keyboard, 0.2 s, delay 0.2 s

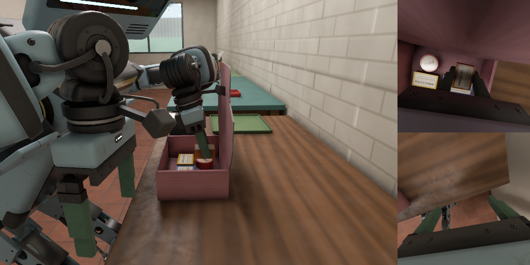R -120 212 296, 0 100 0, -14 0 -99, 110. L 16 260 627, 30 95 -1, -1 0 -100, 39. Base. Camera 358, 0 32 95, 100 1 0

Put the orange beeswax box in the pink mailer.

L> f26 s1 x2
